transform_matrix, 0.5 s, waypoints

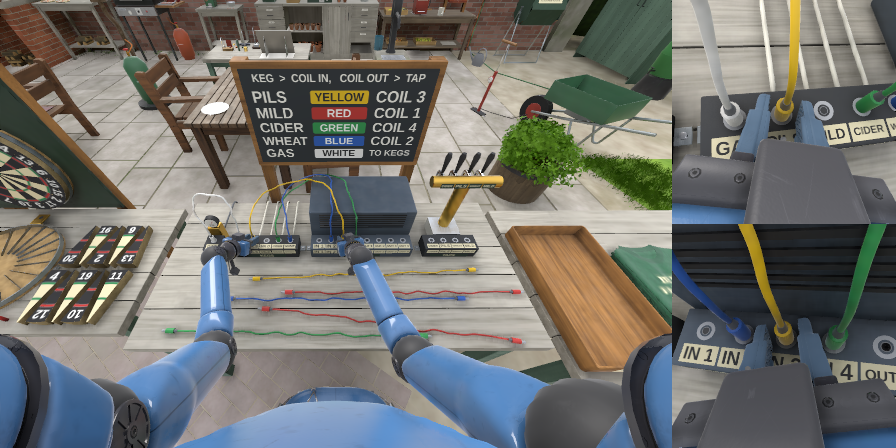R 683 -33 84, 77 21 -60, 26 -97 -1, 29. L 683 342 85, 77 -21 -60, -26 -97 0, 29. Base. Head 0 50. Camera 106 0 877, 64 0 -77, 0 -100 0
right matrix: 0.579 0.258 0.773 0.683 0.150 -0.966 0.210 -0.033 0.801 -0.006 -0.598 0.084; gripper: 0.029
left matrix: 0.583 -0.259 0.770 0.683 -0.156 -0.966 -0.207 0.342 0.797 0.001 -0.604 0.085; gripper: 0.029
base: 0.000 0.000 0.000
head: -0.001 0.880

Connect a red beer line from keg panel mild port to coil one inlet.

right matrix: 0.676 0.436 0.593 0.571 0.429 -0.888 0.165 -0.111 0.599 0.143 -0.788 0.103
left matrix: 0.656 -0.458 0.600 0.586 -0.456 -0.874 -0.168 0.338 0.601 -0.164 -0.782 0.104
head: 0.000 0.880
